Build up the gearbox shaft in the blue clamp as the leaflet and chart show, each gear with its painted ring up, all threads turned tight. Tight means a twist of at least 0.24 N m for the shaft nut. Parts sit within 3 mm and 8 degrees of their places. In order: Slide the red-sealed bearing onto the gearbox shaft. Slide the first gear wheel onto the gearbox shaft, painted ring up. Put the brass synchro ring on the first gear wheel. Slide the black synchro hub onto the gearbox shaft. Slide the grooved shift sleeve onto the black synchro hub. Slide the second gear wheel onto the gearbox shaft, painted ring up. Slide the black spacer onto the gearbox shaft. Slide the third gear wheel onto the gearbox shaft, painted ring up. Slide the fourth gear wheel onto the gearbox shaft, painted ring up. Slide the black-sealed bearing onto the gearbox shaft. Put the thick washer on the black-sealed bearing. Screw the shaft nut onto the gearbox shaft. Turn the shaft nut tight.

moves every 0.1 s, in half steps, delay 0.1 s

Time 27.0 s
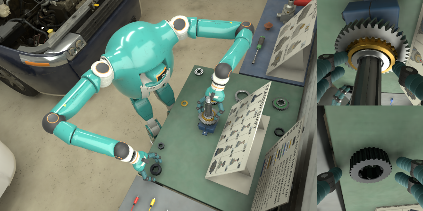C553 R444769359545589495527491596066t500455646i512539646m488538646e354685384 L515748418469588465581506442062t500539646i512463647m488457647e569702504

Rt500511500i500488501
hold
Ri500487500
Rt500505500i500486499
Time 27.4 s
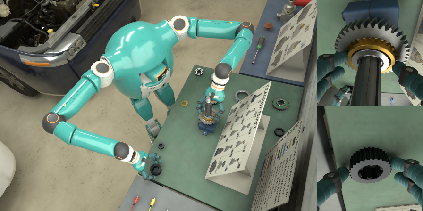C553 R444769359545589496527491596055t500464646i512532648m488542646e354685384 L515748418469588465581506442062t500539646i512463647m488457647e569702504

Rt500507499i500485498
Rt500511498
Rt500514497
Rt500517496
Rt500519495
Rt500521495
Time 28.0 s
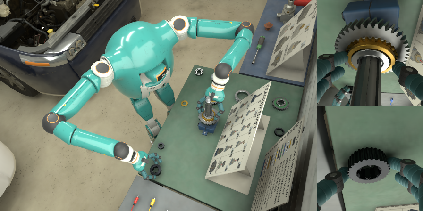C553 R444768359545589496527491596053t500465646i512530648m488542646e354685384 L515748418469588465581506442062t500539646i512463647m488457647e569702504

hold
hold
R510482510 Lt500492499i500513498
R520460520 L501500502t500497500i500504500
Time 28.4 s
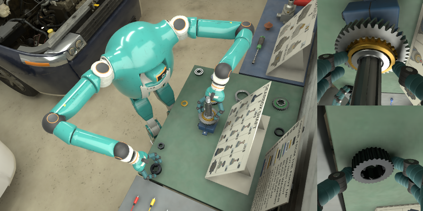C553 R444768359545589496527491596051t500471645i512535649m488542646e354685384 L515748418469588465581506442062t500539646i512463647m488457647e569702504

R537436529 Lt500501500i500499500m500499500
R548424539 L502496503t500502500i500498500m500497500
R554418547 L512484516t500503500i500497500m500496500
R556420550500502500500 L526472531500494500500t500504500i500496500m500495500
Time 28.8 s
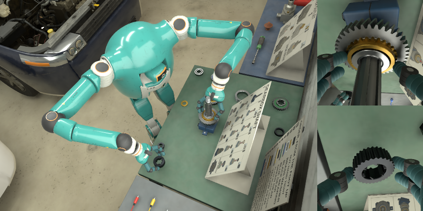C553 R453755366545589495527491596050t500472645i512536649m488542646e357681383 L515747419469589466581506442066t500541646i512461647m488455647e569701506

R557422552 L545470552500484500500t500513500i500486500m500488500
R559426553e547474486 L561476569500476500500t500513499i500486499m500490500
R560428552500500500500e555470486 L568490579500470500500t500510499m500495500
R561428554e560472487 L569506581501466502500t500504499i500495499
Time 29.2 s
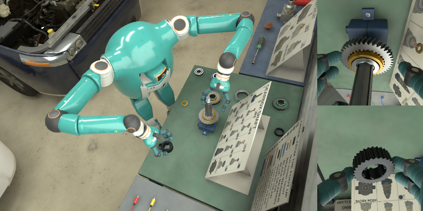C553 R464740375544589495528492596050t500472645i512536649m488542646e364678381 L525742428473589462587506451085t500551647i512451648m488446647e571695519

R561432554500502500500 L569522573503464500500m500502500
R563432555 L569528568502464499500
R564436557 L571536564502464499500
R564438557e576464504 L575540561503464500500
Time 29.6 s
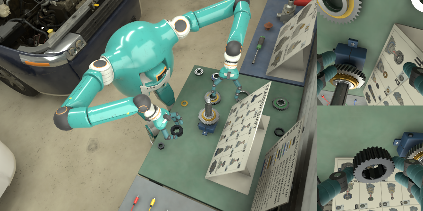C553 R479724388544589494529492595050t500472645i512536649m488542646e382670378 L542747446485589457597506478091t500554646i512446647m488446647e566682545

R567438557e581458511 L578540559501466502500
R568442559500502500500 L579538553500470500500
R570446562 L564530541500478497500
R571456564 L545524529502486499500
